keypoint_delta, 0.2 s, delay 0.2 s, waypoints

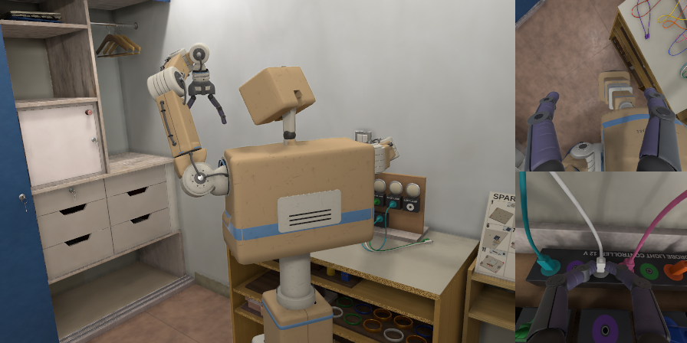R 454 663 1798, 34 84 42, -78 0 63, 8, tips 0 -13 145, 0 12 146. L -199 153 1432, -4 99 15, 95 -1 30, 126, tips 0 75 146, 0 -74 147. Base. Camera 741, -1 23 97, 100 5 0

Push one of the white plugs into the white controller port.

R496490489512500491484500513t500492500i500510501 L502500500500500500500500500 B499500500
